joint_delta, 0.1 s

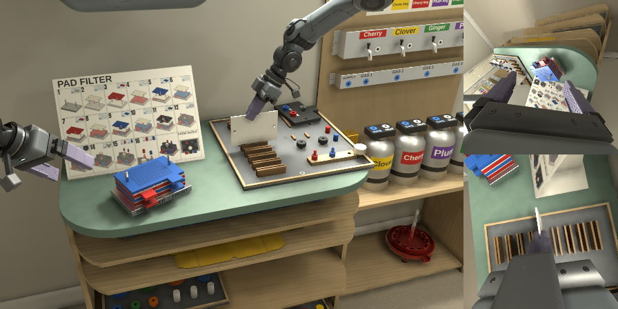R joints 15 64 -58 98 -49 4 4, 284 -274 133, -8 55 -83, 99 16 1, 2. L joints -51 63 -90 117 57 11 30, -138 175 244, 41 -54 -73, 35 84 -43, 94. Torso joints 738. Base. Camera -954 -77 735, 85 -9 -51, -12 -99 -1

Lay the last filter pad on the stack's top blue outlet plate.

R441582521603596494496498 B500500500
